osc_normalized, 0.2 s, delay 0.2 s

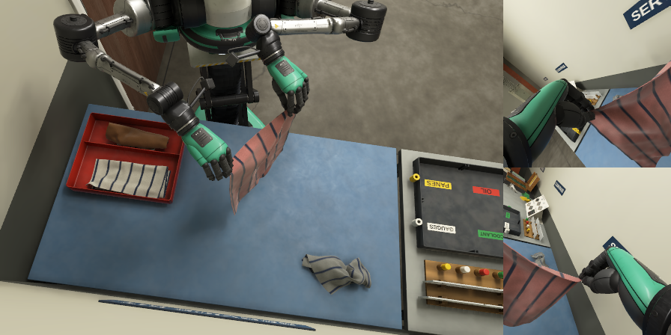R 602 -98 1292, 36 24 -90, 74 51 43, 0, tips 13 47 123, 22 50 126, 4 50 125, -13 47 122, -27 49 109. L 464 99 1292, 39 19 -90, -80 -41 -43, 0, tips 15 -38 126, 20 -52 126, 4 -51 127, -12 -47 122, -27 -49 109. Base. Camera 896 -146 2083, -34 13 -93, 19 98 7

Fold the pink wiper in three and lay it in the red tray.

[0.000, 0.000, 0.000, 0.000, 0.000, 0.000, 1.00, 0.000, 0.000, 0.000, 0.000, 0.000, 0.000, 0.000, 0.000, 0.000, 0.000, 0.000, 0.000, 0.000, 0.000, 0.000, 0.000, 0.000, 0.000, 0.000, 0.000, 0.000, 1.00, 0.000, 0.000, 0.000, 0.000, 0.000, 0.000, 0.000, 0.000, 0.000, 0.000, 0.000, 0.000, 0.000, 0.000, 0.000, 0.000, 0.000, 0.000]
